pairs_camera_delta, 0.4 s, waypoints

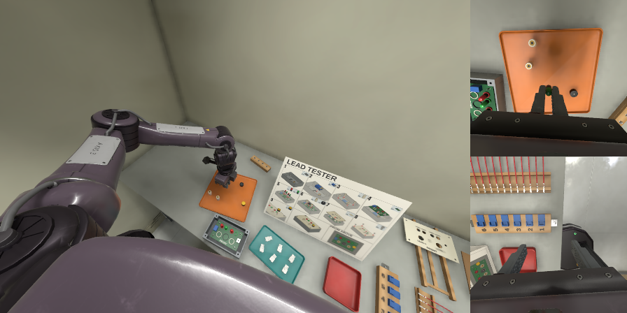R 447 496 358, 0 64 77, -45 69 -57, 80. L -39 130 739, 0 63 77, 45 -69 57, 11. Base. Head 20 50. Camera 755, 0 -64 -77

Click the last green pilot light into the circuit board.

R: position x=+0 y=+0 z=+0 | L: position x=+34 y=+123 z=-101 rotation rx=-0.3 ry=+0.0 rz=+0.0 grip=-4 | base forward=+0 left=+0 turn_left=+0.0
